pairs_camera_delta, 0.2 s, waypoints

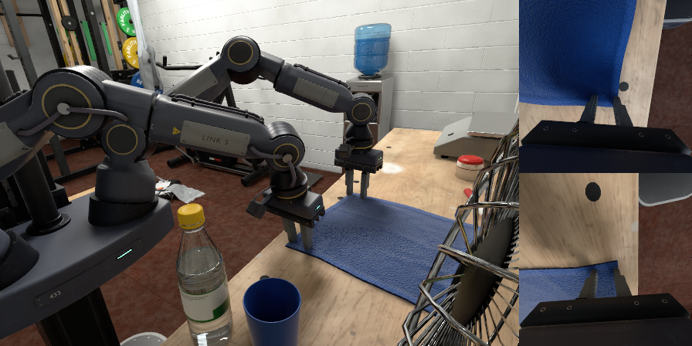R 85 139 625, 21 83 51, -74 -21 64, 28. L 261 51 805, 8 92 38, -73 -21 65, 29. Camera 1271, -7 -92 -38

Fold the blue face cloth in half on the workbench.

R: position x=+1 y=+4 z=+3 | L: position x=-1 y=+5 z=+2 rotation rx=+0.0 ry=+0.0 rz=+0.0
